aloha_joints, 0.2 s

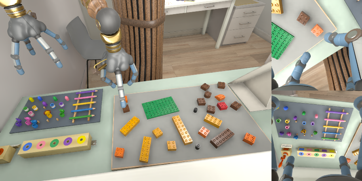R joints 35 43 -88 100 43 -98 -30, 586 -41 269, 0 0 -100, 0 100 0, 195, tips 0 -110 179, 109 0 179, 0 109 179, -109 0 179. L joints -61 60 132 110 -44 -68 62, 449 269 138, 0 0 -100, 67 -74 0, 54, tips 0 37 179, 146 0 157, 0 -37 179, -146 0 157. Torso joints 612. Base. Camera 808 642 595, -55 -45 -71, -56 82 -9
[-1.060, 1.051, 2.297, 1.917, -0.771, -1.184, 1.087, 0.27, 0.000, 0.037, 0.179, 0.146, 0.000, 0.157, 0.000, -0.037, 0.179, -0.146, 0.000, 0.157, 0.619, 0.746, -1.541, 1.747, 0.755, -1.719, -0.521, 1.00, 0.000, -0.110, 0.179, 0.109, 0.000, 0.179, 0.000, 0.109, 0.179, -0.109, 0.000, 0.179, 0.612, 0.000, 0.000, 0.000]

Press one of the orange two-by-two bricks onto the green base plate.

[-1.053, 1.033, 2.306, 1.875, -0.762, -1.159, 1.099, 0.28, 0.000, 0.036, 0.179, 0.146, 0.000, 0.158, 0.000, -0.037, 0.179, -0.146, 0.000, 0.157, 0.621, 0.745, -1.542, 1.751, 0.754, -1.721, -0.519, 1.00, 0.000, -0.110, 0.179, 0.109, 0.000, 0.179, 0.000, 0.109, 0.179, -0.109, 0.000, 0.179, 0.612, 0.000, 0.000, 0.000]
